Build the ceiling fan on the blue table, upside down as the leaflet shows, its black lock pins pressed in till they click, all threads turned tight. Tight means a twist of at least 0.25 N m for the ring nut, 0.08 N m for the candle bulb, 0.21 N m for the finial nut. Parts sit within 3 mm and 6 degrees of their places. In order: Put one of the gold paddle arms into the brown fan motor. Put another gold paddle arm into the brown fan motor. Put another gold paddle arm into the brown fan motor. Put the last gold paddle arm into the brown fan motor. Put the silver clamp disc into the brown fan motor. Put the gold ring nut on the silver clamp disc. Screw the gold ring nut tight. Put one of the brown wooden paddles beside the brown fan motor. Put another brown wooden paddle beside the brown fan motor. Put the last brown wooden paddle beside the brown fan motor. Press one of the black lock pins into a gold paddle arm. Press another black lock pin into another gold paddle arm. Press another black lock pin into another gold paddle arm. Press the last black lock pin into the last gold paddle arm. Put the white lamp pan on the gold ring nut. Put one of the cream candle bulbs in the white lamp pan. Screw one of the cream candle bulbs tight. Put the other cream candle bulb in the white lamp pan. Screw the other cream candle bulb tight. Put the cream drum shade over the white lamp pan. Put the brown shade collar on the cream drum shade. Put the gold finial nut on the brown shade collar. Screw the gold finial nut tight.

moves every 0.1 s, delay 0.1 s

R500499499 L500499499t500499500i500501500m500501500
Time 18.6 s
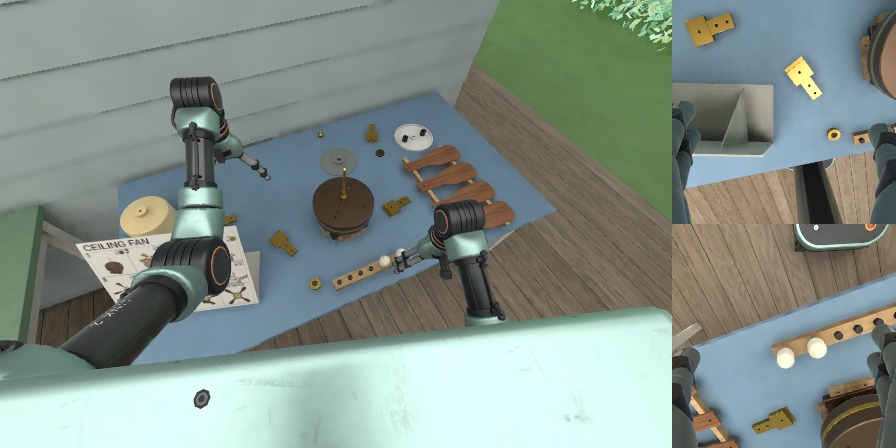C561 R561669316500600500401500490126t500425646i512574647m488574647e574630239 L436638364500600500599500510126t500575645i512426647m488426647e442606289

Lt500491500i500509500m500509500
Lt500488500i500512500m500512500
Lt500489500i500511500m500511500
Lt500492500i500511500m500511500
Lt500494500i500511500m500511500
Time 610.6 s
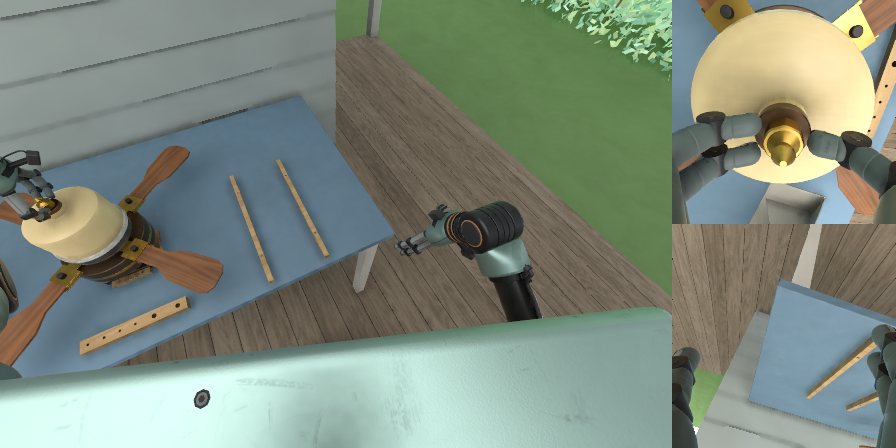C561 R555646330485587547429523433126t500425646i512574647m488574647e590625233 L335629336500600500551500414031t500525630i512477631m488476630e381584272

Lt500495500i500505500m500505500
L501499499500501500500i500505500
L501499499500502500500t500502500i500505500m500505501
Lt500502500i500505500m500505501
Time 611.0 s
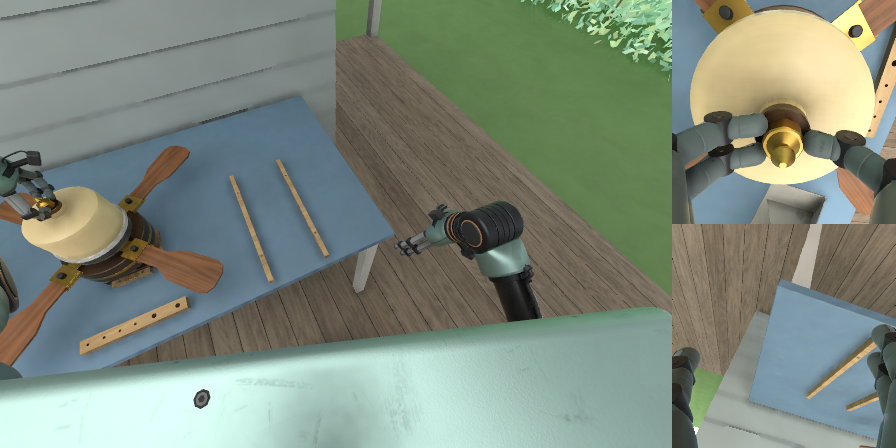C561 R555646330485587547429523433126t500425646i512574647m488574647e590625233 L335629336500600500550500413023t500522630i512482631m488481631e381584272

L501499499500501500500i500501500m500502500
L501499499500503500500t500492496i500505497m500505497
L502499498500511500500t500485492i500511494m500510494
L502498498500519500500t500480488i500515491m500515491
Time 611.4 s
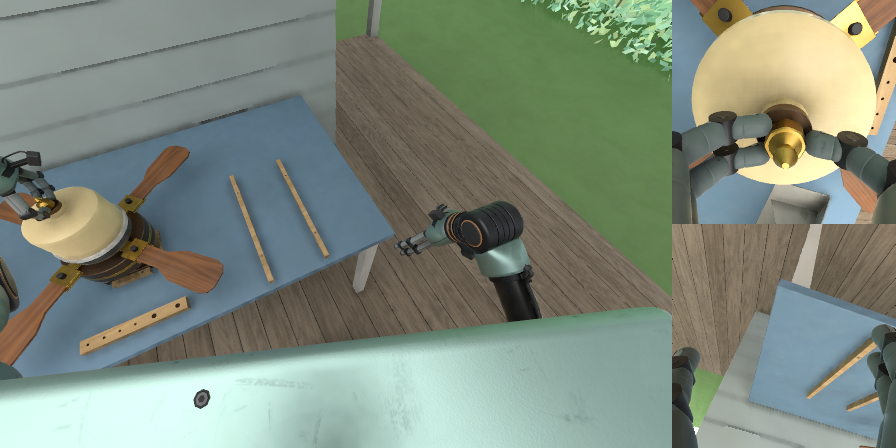C561 R555646330485587547429523433126t500425646i512574647m488574647e590625233 L335629336500600500542500409020t500521629i512484630m488483630e382584272

L501498498500523500500t500482489
L501498499500524500500t500481489i500517491m500517491
L501498499500524501500
L501498499500524501500
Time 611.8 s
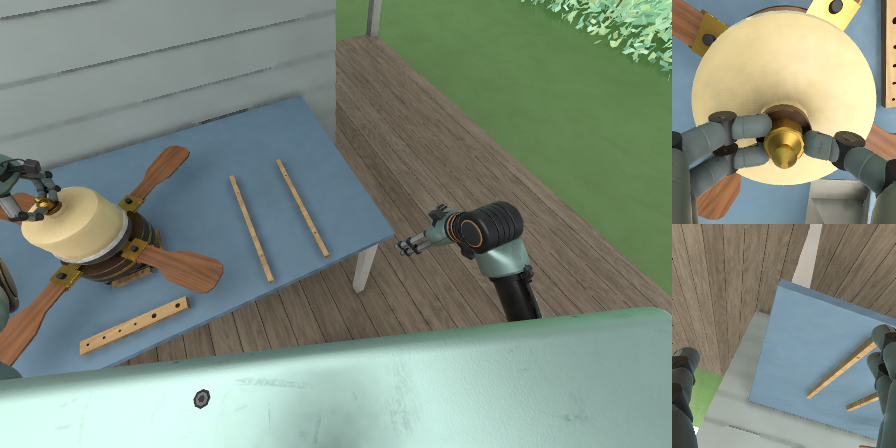C561 R555646330485587547429523433126t500425646i512574647m488574647e590625233 L335629336500600501508501400020t500520629i512484631m488483631e381584272

L501498499499523500500
L501498499499524500500
L501498499500524500500
L501498498500524500500
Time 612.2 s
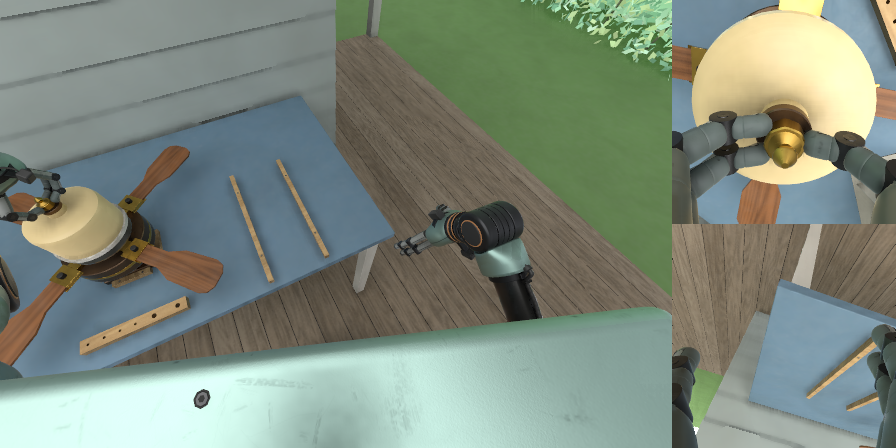C561 R555646330485587547429523433126t500425646i512574647m488574647e590625233 L335629336500600501473500404020t500520629i512484631m488484631e381584272

L501498498499524500500
L501498499499524500500
L501498499500525501500
L501498499500524501500
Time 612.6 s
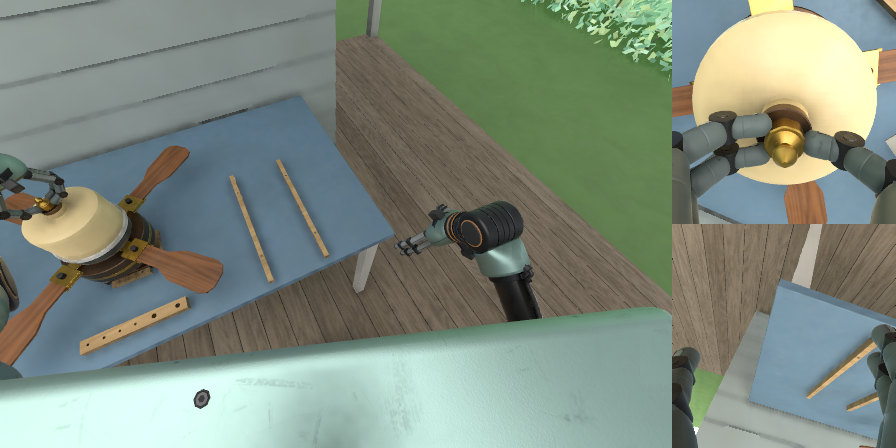C561 R555646330485587547429523433126t500425646i512574647m488574647e590625233 L335629336500600500440500420020t500520629i512484631m488484631e381584272

L501498498499524500500
L501498499499524500500
L501498499500524501500
L501498499500524501500
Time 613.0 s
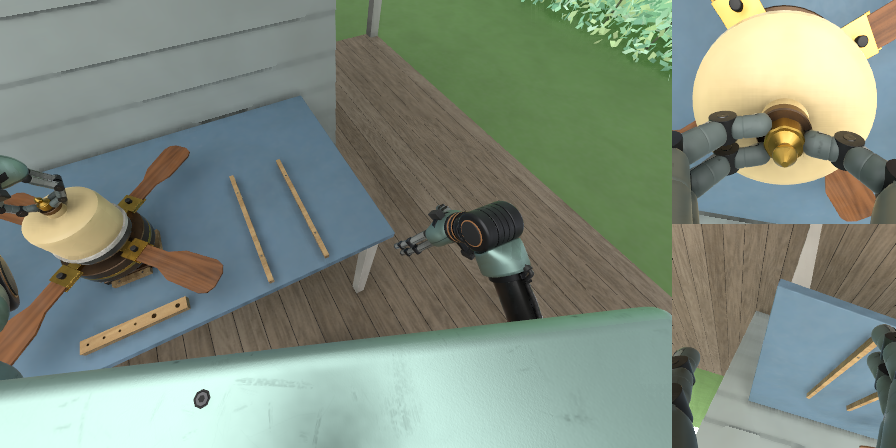C561 R555646330485587547429523433126t500425646i512574647m488574647e590625233 L335629336500600500416500446020t500520629i512484631m488484631e382584272

L501498498500524500500
L501498498500524500500
L501498498500518501500i500518489
L501498498500511501500
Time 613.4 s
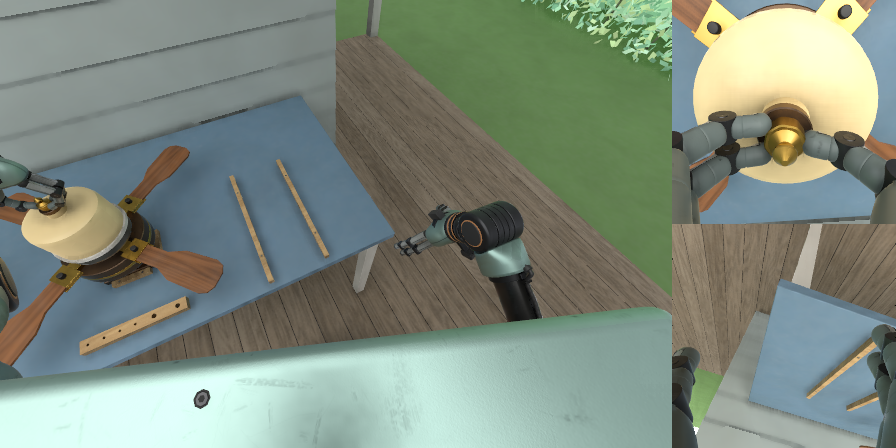C561 R555646330485587547429523433126t500425646i512574647m488574647e590625233 L335629336500600500403500476019t500520629i512484631m488485631e382584272

L501498498500509501500
L501498498500509501500
L501498498500498500500
hold
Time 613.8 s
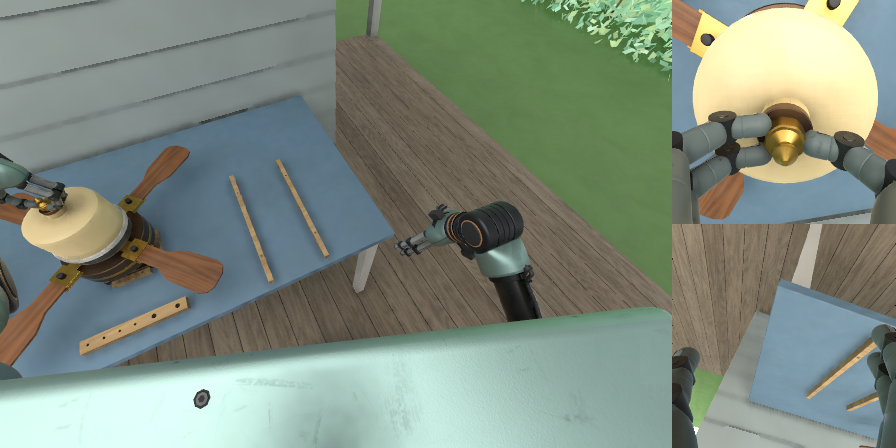C561 R555646330485587547429523433126t500425646i512574647m488574647e590625233 L335629336500600500402501482019t500520629i512484631m488485631e381584272

hold
hold
hold
L501498498500505501500
L501498498500510501500
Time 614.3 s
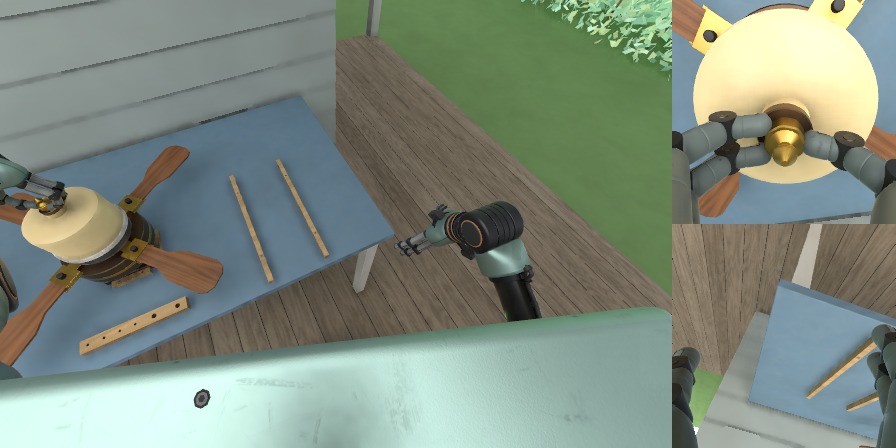C561 R555646330485587547429523433126t500425646i512574647m488574647e590625233 L335629336500600500401501483019t500520629i512484631m488485631e381584272

L501498498500513501500
L501498497500515501500
L501498497500513501500
L501498497499509501500
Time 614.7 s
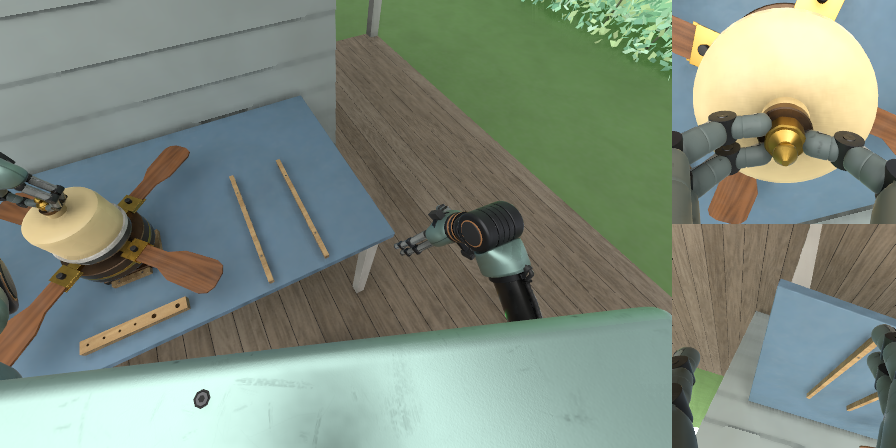C561 R555646330485587547429523433126t500425646i512574647m488574647e590625233 L335629335500600501400500502019t500520629i512484631m488485631e381584271

L501498498499506501500
L501498498500506501500
L501498497500507500500
L500498497500507500500
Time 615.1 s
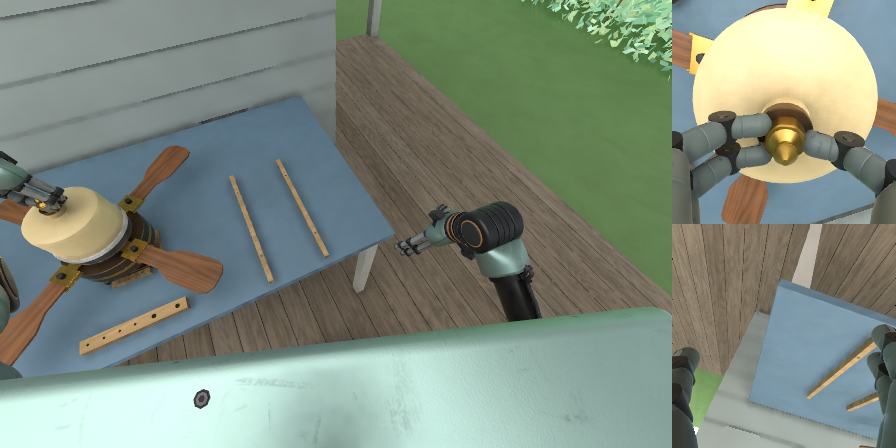C561 R555646330485587547429523433126t500425646i512574647m488574647e590625233 L335629336500600500400500510019t500520629i512483631m488485631e382584272

L500498497500506501500
L501498498500499500500
hold
hold
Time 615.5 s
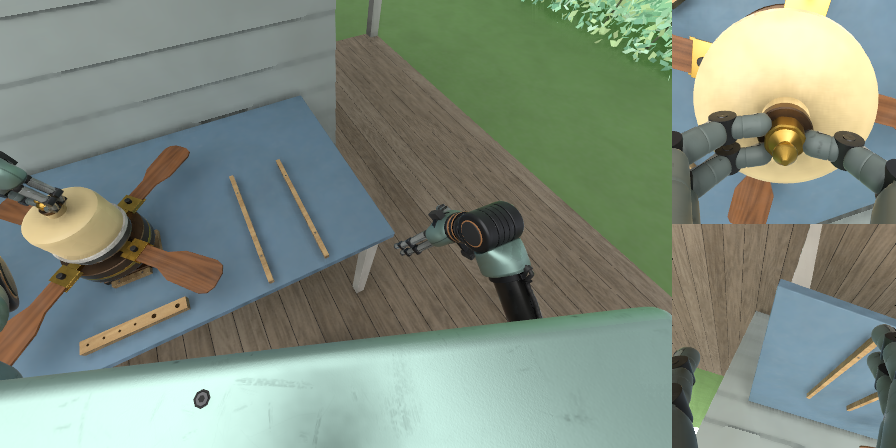C561 R555646330485587547429523433126t500425646i512574647m488574647e590625233 L335629336501600500401501510019t500520629i512484631m488485631e382583272

hold
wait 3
L501498498500499501500t500483490i500517490m500514492
L501498498500498501500t500492496i500508496m500507497
L501497498500497500500t500501500i500499500m500500501
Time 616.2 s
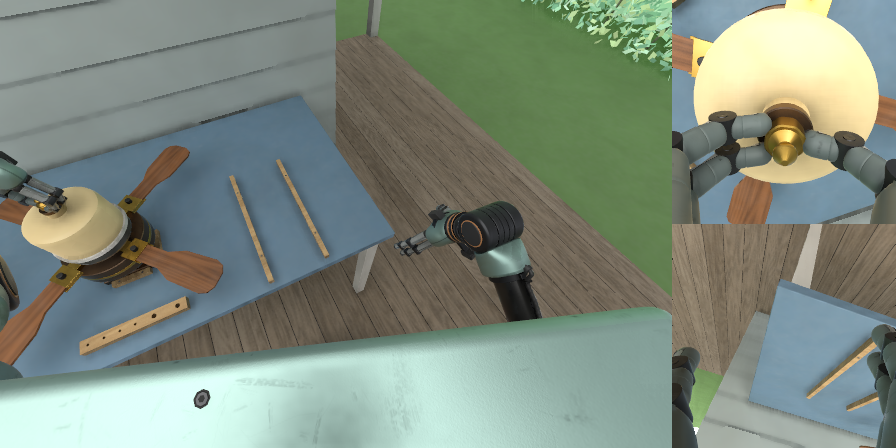C561 R555646330485587547429523433126t500425646i512574647m488574647e590625233 L335629336500600500400501509019t500520629i512484631m488485631e382583272

L501496498500497500500t500502500i500498500m500498500
L501495499t500503500i500497500m500497500
L502492499t500504499i500496499m500496499
L502484499t500508500i500490500m500489499
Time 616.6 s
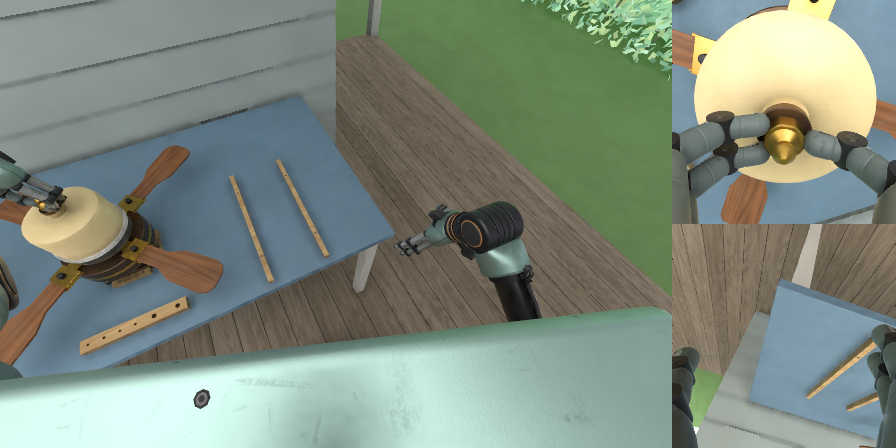C561 R555646330485587547429523433126t500425646i512574647m488574647e590625233 L335628336501600499400501506024t500523630i512481631m488482631e382583273

L502474500501500501500i500490500m500489500
L503463506503502504500m500492500
L507456513506505508500
L513454522510509513500
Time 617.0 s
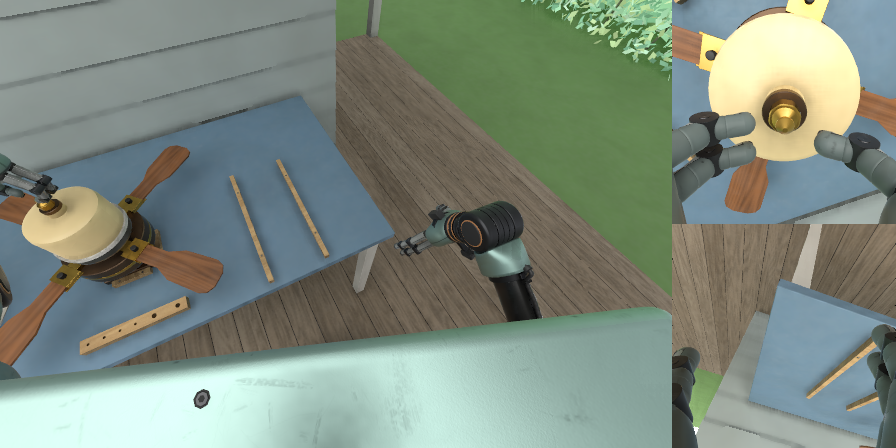C561 R556646330485587547429523433126t500425646i512574647m488574647e590625233 L336616338496600503400496508042t500530629i512472631m488472631e381581273

L520456527512511516500
L527458529514512516500
L530461526514513515500
L534460521515513515500
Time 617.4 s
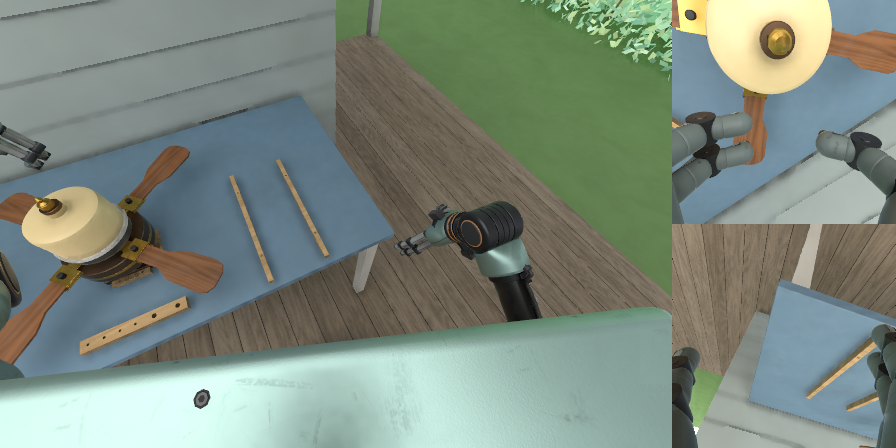C561 R555646330485587547429523433126t500425646i512574647m488574647e590625233 L344597350476594524407471522043t500531630i512471631m488471631e383585274

L535460515515511513500
L534461510514510512500
L532466507512510511500
L527473504510508508500
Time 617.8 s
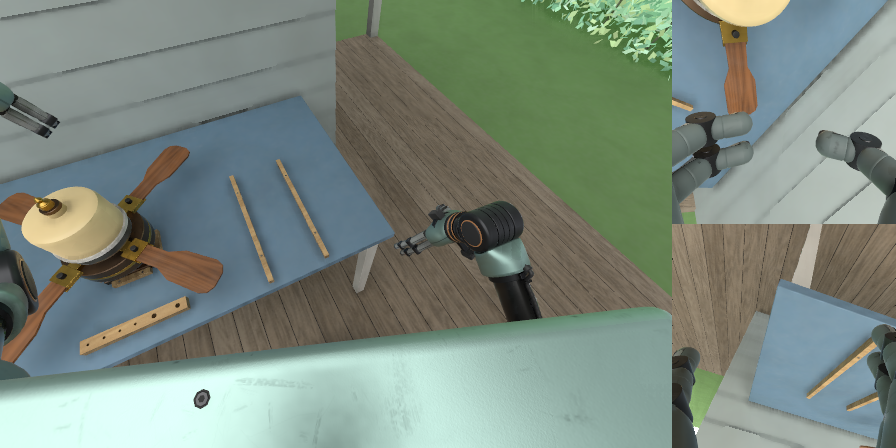C561 R555646330485587547429523433126t500425646i512574647m488574647e590625233 L358580357464580547419448527043t500531630i512471631m488471631e385589273

L519481502507505505500
L510490500
L503496499501501501500
hold
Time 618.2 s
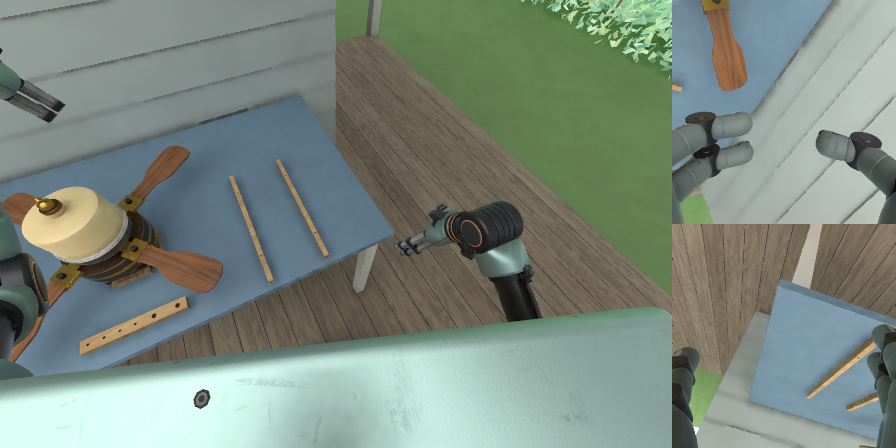C561 R555646330485587547429523433126t500425646i512574647m488574647e589625233 L365573359462574556425440528043t500531630i512471631m488471631e386590273

hold
hold
hold
hold
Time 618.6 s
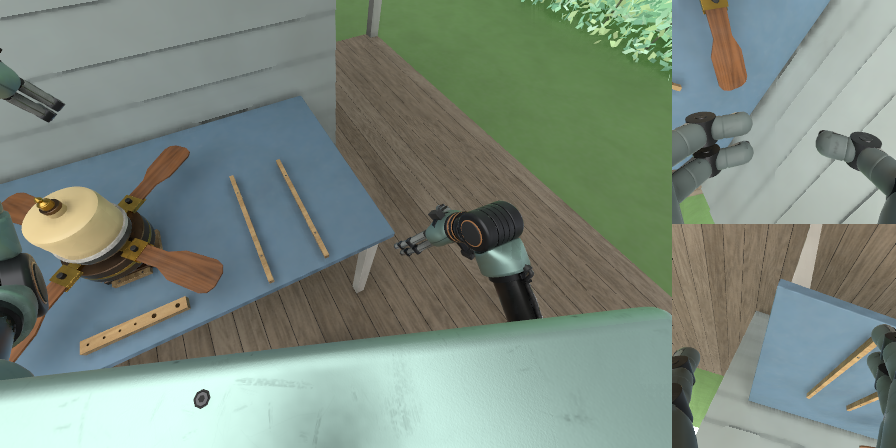C561 R555646330485587547429523433126t500425646i512574647m488574647e590625233 L365573359462573556425440528043t500531630i512471631m488471631e386590273

hold
hold
hold
hold
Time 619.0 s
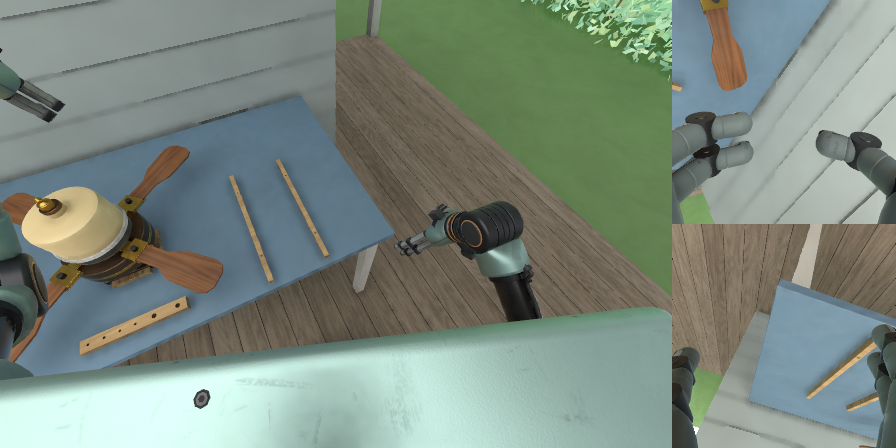C561 R555646330485587547429523433126t500425646i512574647m488574647e590625233 L365573359462573556425440528043t500531630i512471631m488471631e386590273

hold
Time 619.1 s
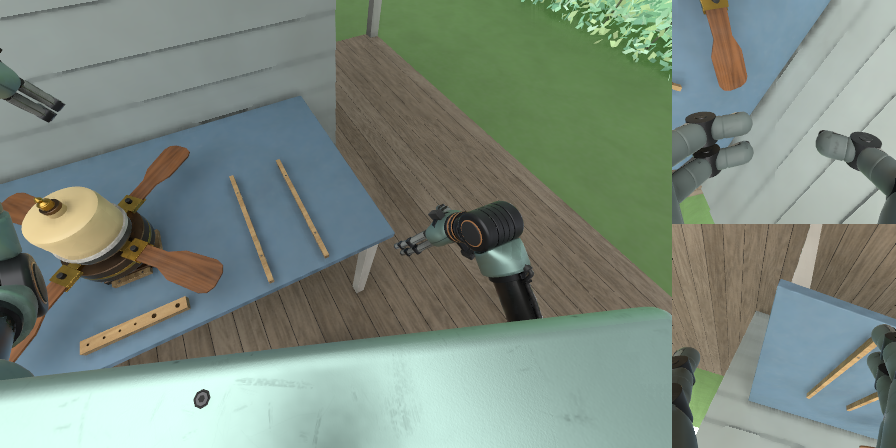C561 R555646330485587547429523433126t500425646i512574647m488574647e590625233 L365573359462573556425440528043t500531630i512471631m488471631e386590273

L501499499
done
